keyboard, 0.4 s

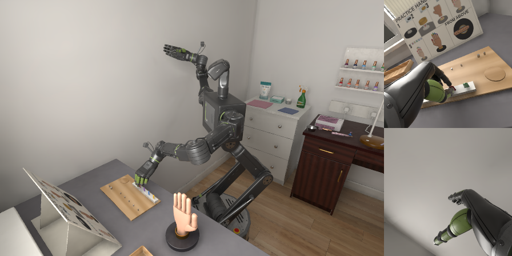R -133 117 1458, -74 -27 -61, -60 -13 79, 96, tips 15 -12 123, 21 106 124, 4 106 125, -13 107 122, -28 104 102. L -268 745 910, -25 97 -5, 53 18 83, 0, tips 15 -38 124, 16 -57 125, 6 -44 74, -10 -40 66, -21 -39 59. Base. Camera 789, 0 42 91, 100 -1 0

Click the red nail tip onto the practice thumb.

L> thumb -1 0 0 index -1 0 0 middle -1 0 1 ring 0 -1 0
